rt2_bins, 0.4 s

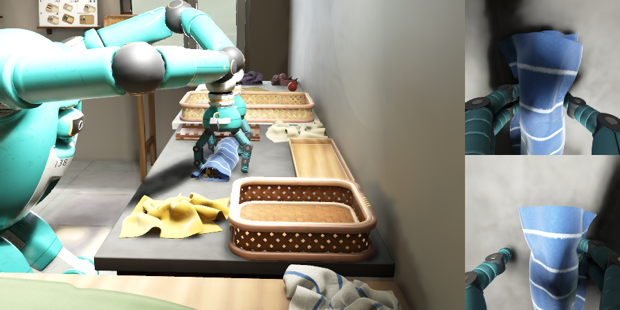R 537 -66 19, 3 -1 -100, -99 13 -3, 84, tips 0 -51 145, 12 50 146, -12 50 146. L 540 89 18, -2 0 -100, 99 -13 -2, 41, tips 0 31 145, 12 -27 146, -12 -27 146. Base. Camera 609 -1269 391, -4 96 -27, 100 4 0

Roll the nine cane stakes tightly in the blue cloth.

0 121 129 127 128 127 128 84 128 128 128 128 128 128 128 128 128 128 128 128 128 128 128 202 128 128 128 128 128 128 128 128 128 128 128 128
